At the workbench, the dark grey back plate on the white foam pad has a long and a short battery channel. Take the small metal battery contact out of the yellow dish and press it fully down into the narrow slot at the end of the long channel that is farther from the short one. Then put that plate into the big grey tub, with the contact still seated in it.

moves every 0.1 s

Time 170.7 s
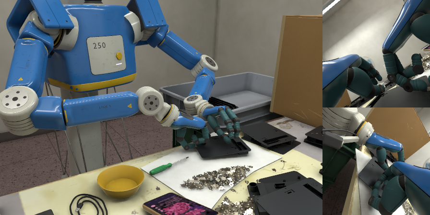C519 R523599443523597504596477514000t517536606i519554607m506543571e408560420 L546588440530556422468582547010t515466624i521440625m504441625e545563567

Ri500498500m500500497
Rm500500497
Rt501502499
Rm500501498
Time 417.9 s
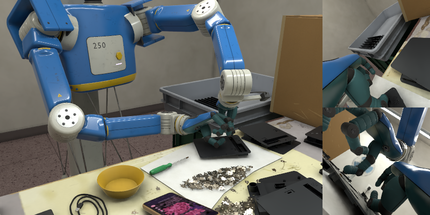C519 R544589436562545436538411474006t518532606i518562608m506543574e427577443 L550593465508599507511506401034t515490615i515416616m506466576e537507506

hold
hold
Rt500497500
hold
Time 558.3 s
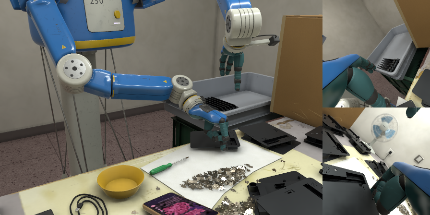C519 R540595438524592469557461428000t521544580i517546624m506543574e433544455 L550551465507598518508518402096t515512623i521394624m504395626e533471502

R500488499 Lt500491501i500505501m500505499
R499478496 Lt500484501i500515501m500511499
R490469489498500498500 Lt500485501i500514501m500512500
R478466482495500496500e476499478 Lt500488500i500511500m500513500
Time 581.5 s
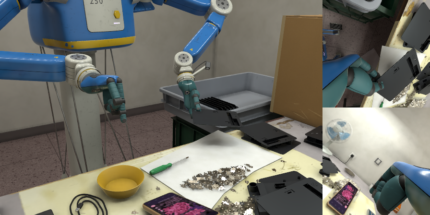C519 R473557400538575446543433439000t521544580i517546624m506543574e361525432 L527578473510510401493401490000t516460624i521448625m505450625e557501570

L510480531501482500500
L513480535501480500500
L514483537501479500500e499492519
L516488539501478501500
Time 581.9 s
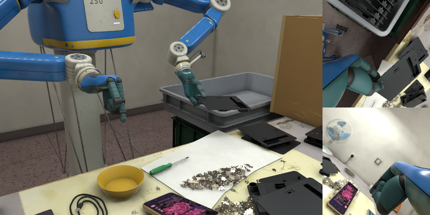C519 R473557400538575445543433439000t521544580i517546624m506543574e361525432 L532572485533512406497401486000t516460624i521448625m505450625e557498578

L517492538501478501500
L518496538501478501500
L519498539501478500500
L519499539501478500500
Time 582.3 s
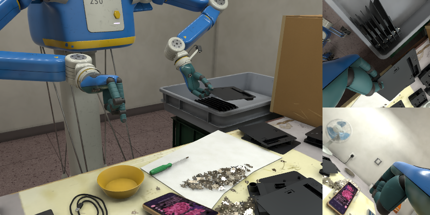C519 R473557400538575445543433439000t521544580i517546624m506543574e361525432 L542570503562514423503401484000t516460624i521448625m505450625e555496586

L519499539500478500500
L520499538500478501500
L521499538501478501500
L521499538501479500500
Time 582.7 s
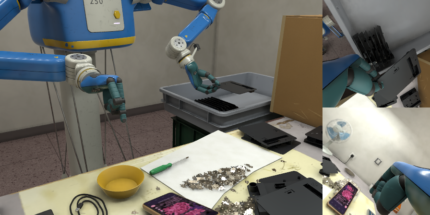C519 R473557400538575445543433439000t521544580i517546624m506543574e361525432 L552570519583516446509402485000t516460624i521448625m505450625e553494593

L521500537501480500500
L523501536500480500500
L525501536500481500500
L525502536500482500500e498485508
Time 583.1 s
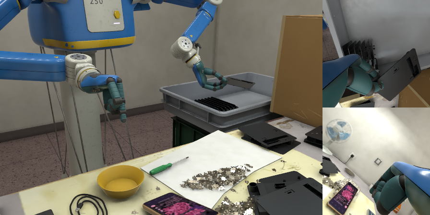C519 R473557400538575445543433439000t521544580i517546624m506543574e361525432 L562571535594516471513402488000t516460624i521448625m505450625e552490599

L526502536501482500500e498485509
L527503535501483500500e497487509
L529504535500484499500
L530504535500484499500
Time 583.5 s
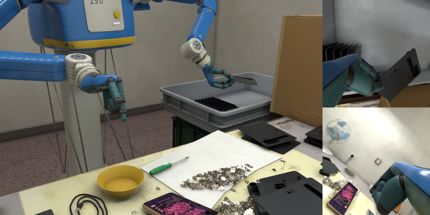C519 R473557400538575445543433439000t521544580i517546624m506543574e361525432 L574572550598516494516402491000t516460624i521448625m505450625e550485602

L530505535500485499500
L530505534500485499500
L531505534500486499500
L531505534500485500500
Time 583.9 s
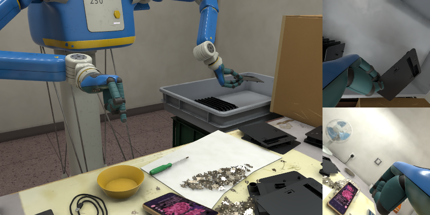C519 R473557400538575445543433439000t521544580i517546624m506543574e361525432 L587575564598515515516401494000t516460624i521448625m505450625e549482605

L529504532500486500500
L526503530500487499500
L521503525500490499500
L516502519500492500500
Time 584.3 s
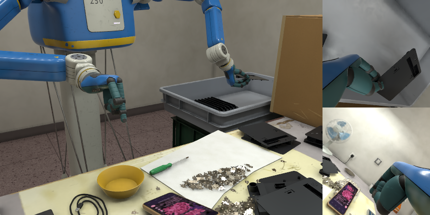C519 R473557400538575445543433439000t521544580i517546624m506543574e361525432 L597577576594514531516401497000t516460624i521448625m505450625e549481606

L510501512500495500500
L505499505
Lt499471485i498518491m500510495
L499498500
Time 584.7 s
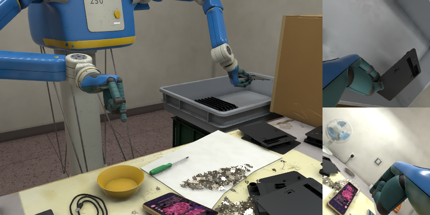C519 R473557400538575445543433439000t521544580i517546624m506543574e361525432 L601578580592514536516401498000t516460624i521448625m504450625e549481606

hold
Lm503512493
hold
L498498500m504513493
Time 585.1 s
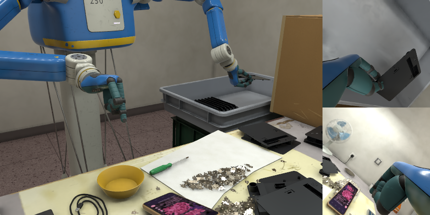C519 R473557400538575445543433439000t521544580i517546624m506543574e361525432 L601578580592514536516401498000t515460624i522448625m502450625e549481606

hold
hold
hold
hold
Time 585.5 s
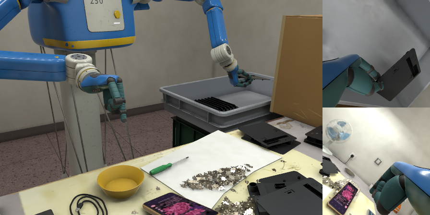C519 R473557400538575445543433439000t521544580i517546624m506543574e361525432 L601578580592514536516401498000t515460624i522448625m502451625e549481606

L499498500
hold
hold
hold
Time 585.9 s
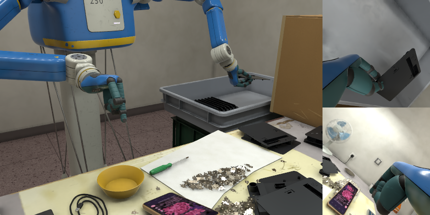C519 R473557400538575445543433439000t521544580i517546624m506543574e361525432 L601578580592514536516401498000t515460624i522448625m502451625e549481606

hold
hold
hold
Lt499470484i498519490m503513491
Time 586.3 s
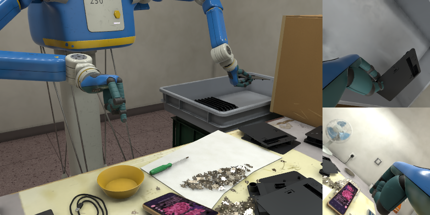C519 R473557400538575445543433439000t521544580i517546624m506543574e361525432 L601578580592514536516401498000t515460624i522448625m502451625e549481606

hold
Li498518491m502512493
Lm501508495
Lm500507496
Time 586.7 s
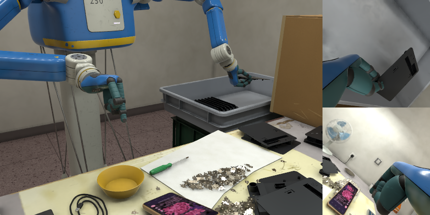C519 R473557400538575445543433439000t521544580i517546624m506543574e361525432 L601578580592514536516401498000t516460624i521448625m506450625e549481606

Li498519491m498506497
hold
Lt498471485i498519490m499510495
Lm501512493
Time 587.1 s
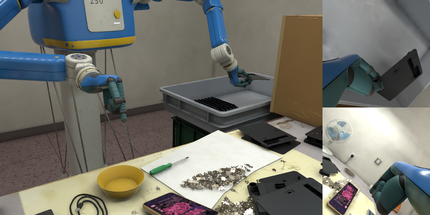C519 R473557400538575445543433439000t521544580i517546624m506543574e361525432 L601578580592514536516401498000t515459623i520448625m503449625e549481606

Lt500471485m502513492
hold
hold
Li500518491m503513492
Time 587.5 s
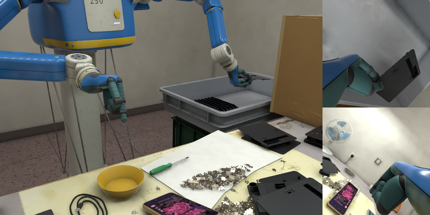C519 R473557400538575445543433439000t521544580i517546624m506543574e361525432 L601578580592514536516401498000t514459623i520448625m502450624e549481606

hold
hold
Lm501511494
hold
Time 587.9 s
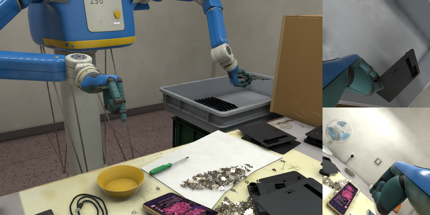C519 R473557400538575445543433439000t521544580i517546624m506543574e361525432 L601578580592514536516401498000t515459623i519448625m504450624e549481606

hold
Lm503513493
hold
hold
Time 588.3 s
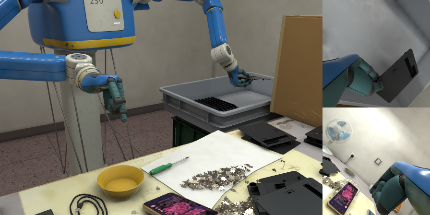C519 R473557400538575445543433439000t521544580i517546624m506543574e361525432 L601578580592514536516401498000t514459623i519448625m502450624e549481606

hold
hold
hold
hold
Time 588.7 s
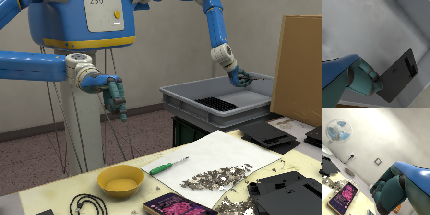C519 R473557400538575445543433439000t521544580i517546624m506543574e361525432 L601578580592514536516401498000t514459623i519448625m502451624e549481606

hold
hold
hold
Lt499471485m503513492
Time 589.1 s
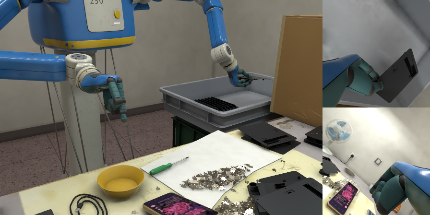C519 R473557400538575445543433439000t521544580i517546624m506543574e361525432 L601578580592514536516401498000t514459623i519448625m502451624e549481606

hold
Lm502512493
Lm501510494
Lm500508496
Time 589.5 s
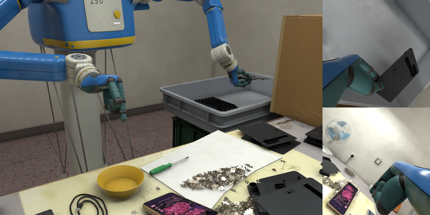C519 R473557400538575445543433439000t521544580i517546624m506543574e361525432 L601578580592514536516401498000t515459623i519448625m506450625e549481606

Lm499507497
hold
Lm499509495
hold
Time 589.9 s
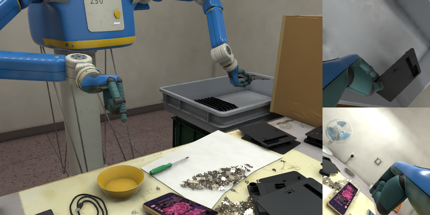C519 R473557400538575445543433439000t521544580i517546624m506543574e361525432 L601578580592514536516401498000t514459623i519448625m505449625e549481606

Lm500510494
Lm501512493
hold
Lm500509495
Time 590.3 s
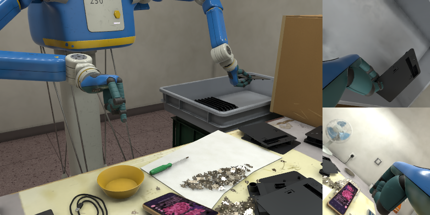C519 R473557400538575445543433439000t521544580i517546624m506543574e361525432 L601578580592514536516401498000t514459623i519448625m507449625e549481606

Lm498507496
hold
Lm498509495
hold
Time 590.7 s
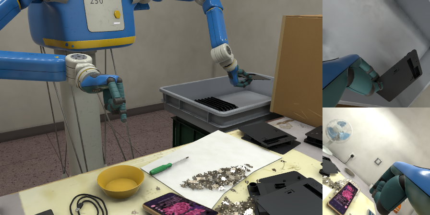C519 R473557400538575445543433439000t521544580i517546624m506543574e361525432 L601578580592514536516401498000t514459623i519448625m505448625e549481606

Lm500511494
Lt501472486m502513493
hold
hold
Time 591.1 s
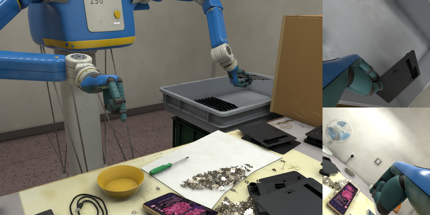C519 R473557400538575445543433439000t521544580i517546624m506543574e361525432 L601578580592514536516401498000t513459623i519448625m502450625e549481606

Lt501471485m504513492
hold
hold
hold
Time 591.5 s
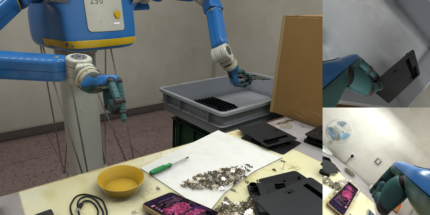C519 R473557400538575445543433439000t521544580i517546624m506543574e361525432 L601578580592514536516401498000t513459623i519448625m502450625e549481606

hold
hold
hold
hold
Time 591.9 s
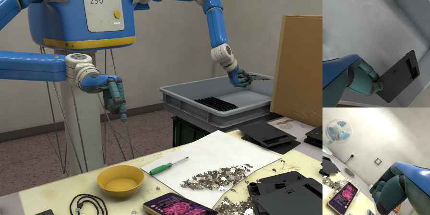C519 R473557400538575445543433439000t521544580i517546624m506543574e361525432 L601578580592514536516401498000t513459623i519448625m502450625e549481606

L503506505500499500500
L507515511499498500500
L511522515498497501500
L512525516498497502500
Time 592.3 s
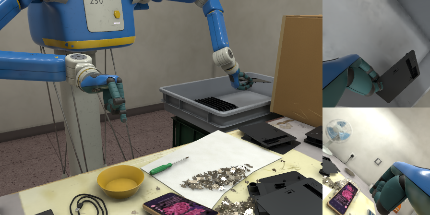C519 R473557400538575445543433439000t521544580i517546624m506543574e361525432 L604583583591515538516401500000t513459623i519448625m502450625e549485605

L511528515498497502500
L508530512498498501500e503520490
L504531508497499501500
L502531505497500502500
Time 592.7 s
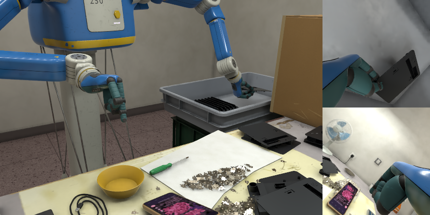C519 R473557400538575445543433439000t521544580i517546624m506543574e361525432 L608596588590518540518402503000t513459623i519448625m502450624e550492602

L500526503497500502500
L500518502497500502500
L499511501498500503500
L498507500498500504500
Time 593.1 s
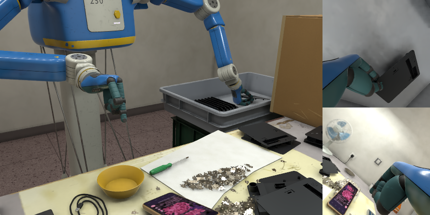C519 R474557400538575445543433439000t521544580i517546624m506543574e361525432 L609606589589523540522403507000t513459623i519448625m502450624e549498600

L498505499497500504500
L499504500497500504500
L499504501497500505500
L499504501497500506500
